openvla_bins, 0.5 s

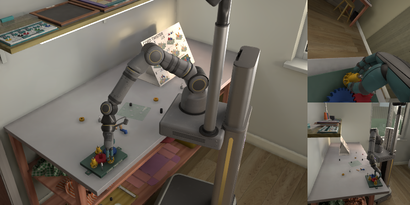R -197 242 1513, -3 81 59, -3 59 -81, 27, tips 13 20 105, 20 58 105, 6 60 105. Base. Camera 1110, 0 -82 -57

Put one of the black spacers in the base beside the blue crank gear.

128 73 161 126 151 144 86 128 128 128 128 128 128 128 128 128 128 128 128
